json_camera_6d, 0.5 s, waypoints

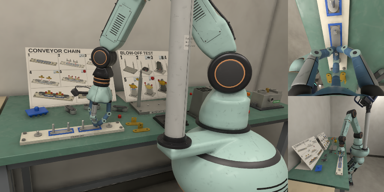R -183 101 803, -17 95 26, 17 -23 96, 2, tips 0 -8 146, 8 5 147, -8 5 146. Base. Camera 394, 7 -95 -31
{"arm": {"position": [-0.183, 0.101, 0.803], "rotation": [-0.971, -0.206, 0.119, 0.166, -0.231, 0.959], "gripper": 0.002, "thumb": [0.000, -0.008, 0.146], "index": [0.008, 0.005, 0.147], "middle": [-0.008, 0.005, 0.146]}, "base": [0.000, 0.000, 0.000]}

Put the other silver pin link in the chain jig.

{"arm": {"position": [-0.185, 0.098, 0.801], "rotation": [-0.979, -0.154, 0.137, 0.166, -0.198, 0.966], "gripper": 0.000, "thumb": [0.000, 0.004, 0.139], "index": [-0.010, -0.005, 0.135], "middle": [0.008, -0.004, 0.135]}, "base": [0.000, 0.000, 0.000]}
